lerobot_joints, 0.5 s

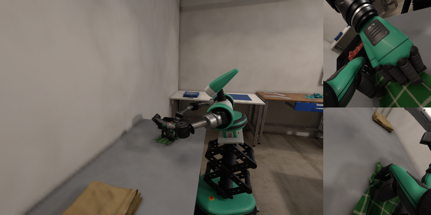R joints 90 13 -89 97 67 -53 17, 436 176 14, 0 3 -100, 32 95 3, 27, tips 16 32 122, 21 71 124, 4 76 124, -12 72 121, -28 74 109. L joints 88 45 -79 83 115 -78 -77, 526 139 15, 1 -1 -100, 33 94 0, 66, tips 15 -7 124, 21 -88 125, 4 -87 124, -13 -83 122, -28 -85 109. Torso joints 167. Base. Camera 23 1377 681, 38 -88 -29, -92 -40 -1
{"right_j1.pos": 89.6, "right_j2.pos": 12.8, "right_j3.pos": -88.5, "right_j4.pos": 97.4, "right_j5.pos": 67.1, "right_j6.pos": -52.5, "right_j7.pos": 16.9, "right_grip.pos": 28, "right_thumb_x.pos": 15.6, "right_thumb_y.pos": 31.5, "right_thumb_z.pos": 122.0, "right_index_x.pos": 20.7, "right_index_y.pos": 71.3, "right_index_z.pos": 124.3, "right_middle_x.pos": 4.3, "right_middle_y.pos": 75.7, "right_middle_z.pos": 124.4, "right_ring_x.pos": -12.4, "right_ring_y.pos": 72.1, "right_ring_z.pos": 121.5, "right_little_x.pos": -27.8, "right_little_y.pos": 74.3, "right_little_z.pos": 109.5, "left_j1.pos": 87.8, "left_j2.pos": 45.0, "left_j3.pos": -79.2, "left_j4.pos": 82.7, "left_j5.pos": 115.5, "left_j6.pos": -78.1, "left_j7.pos": -77.0, "left_grip.pos": 69, "left_thumb_x.pos": 14.9, "left_thumb_y.pos": -7.0, "left_thumb_z.pos": 124.5, "left_index_x.pos": 21.1, "left_index_y.pos": -88.5, "left_index_z.pos": 125.4, "left_middle_x.pos": 4.1, "left_middle_y.pos": -87.1, "left_middle_z.pos": 124.5, "left_ring_x.pos": -12.6, "left_ring_y.pos": -83.4, "left_ring_z.pos": 121.9, "left_little_x.pos": -27.5, "left_little_y.pos": -84.9, "left_little_z.pos": 109.4, "t1.pos": 167.4, "forward.pos": 0.0, "left.pos": 0.0, "turn_left.pos": 0.0}

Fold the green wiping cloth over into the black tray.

{"right_j1.pos": 89.4, "right_j2.pos": 12.6, "right_j3.pos": -88.8, "right_j4.pos": 97.0, "right_j5.pos": 67.3, "right_j6.pos": -52.6, "right_j7.pos": 16.6, "right_grip.pos": 66, "right_thumb_x.pos": 14.9, "right_thumb_y.pos": 4.7, "right_thumb_z.pos": 124.0, "right_index_x.pos": 21.1, "right_index_y.pos": 83.8, "right_index_z.pos": 125.2, "right_middle_x.pos": 4.3, "right_middle_y.pos": 83.0, "right_middle_z.pos": 125.2, "right_ring_x.pos": -12.5, "right_ring_y.pos": 81.8, "right_ring_z.pos": 121.5, "right_little_x.pos": -27.9, "right_little_y.pos": 83.9, "right_little_z.pos": 109.6, "left_j1.pos": 87.3, "left_j2.pos": 44.8, "left_j3.pos": -79.4, "left_j4.pos": 82.1, "left_j5.pos": 115.5, "left_j6.pos": -78.0, "left_j7.pos": -77.6, "left_grip.pos": 16, "left_thumb_x.pos": 16.4, "left_thumb_y.pos": -39.0, "left_thumb_z.pos": 119.9, "left_index_x.pos": 20.1, "left_index_y.pos": -67.3, "left_index_z.pos": 123.5, "left_middle_x.pos": 4.2, "left_middle_y.pos": -73.5, "left_middle_z.pos": 123.8, "left_ring_x.pos": -12.6, "left_ring_y.pos": -72.9, "left_ring_z.pos": 121.9, "left_little_x.pos": -27.6, "left_little_y.pos": -75.2, "left_little_z.pos": 109.4, "t1.pos": 166.8, "forward.pos": -0.1, "left.pos": -0.1, "turn_left.pos": 0.0}
